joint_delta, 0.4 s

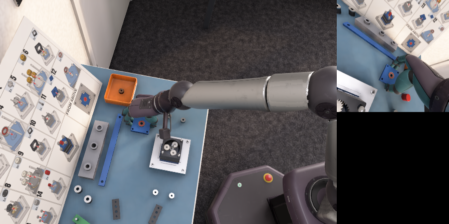R joints 52 38 12 91 15 16 -32, 526 -365 15, 0 0 -100, 91 -42 0, 54, tips 15 12 124, 24 80 125, 7 81 125, -10 40 60, -21 40 54. Torso joints 610. Base. Camera 584 14 925, -15 -40 -91, -97 24 6

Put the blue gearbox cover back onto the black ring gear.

R487452481484495561523485t500511499i500494500m500494499r500502497l500502497 B500500500
